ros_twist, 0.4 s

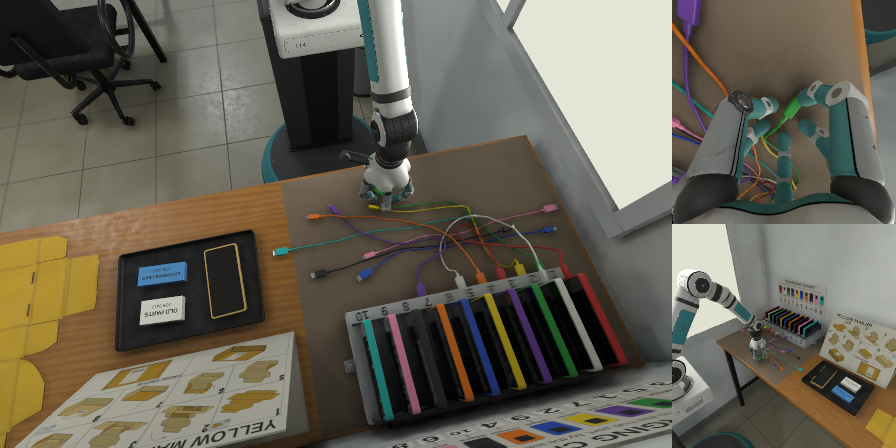R 555 83 837, 4 2 -100, -13 99 1, 39, tips 0 -25 147, 36 -11 144, 16 22 147, -17 24 146, -26 -8 147. Base. Camera 928 -98 1599, -38 6 -92, 20 98 -2

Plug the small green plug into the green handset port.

twist: {linear: {x: 0.003, y: -0.003, z: -0.004}, angular: {x: -0.04, y: 0.07, z: -0.09}}
gripper: {position: 0.025}
thumb: {thumb_x: 0.000, thumb_y: 0.014, thumb_z: 0.000}
index: {index_x: 0.005, index_y: 0.000, index_z: 0.000}
middle: {middle_x: -0.008, middle_y: -0.011, middle_z: 0.000}
ring: {ring_x: 0.003, ring_y: -0.008, ring_z: 0.000}
little: {little_x: 0.013, little_y: 0.004, little_z: 0.000}
cmd_vel: {linear: {x: 0.000, y: 0.000}, angular: {z: 0.000}}
